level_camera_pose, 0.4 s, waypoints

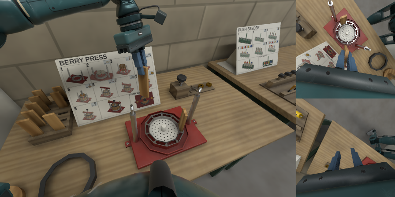R 526 208 302, 0 100 0, -39 0 -92, 33. L -18 209 360, 22 97 -14, -55 0 -84, 9. Base. Head 5 43. Camera 492, 0 68 73, 100 0 0
R631552326500600500461500408033 L496552340522597486445500416009 B500500500 E500500

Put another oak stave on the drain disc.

L523557338519596479426500433000
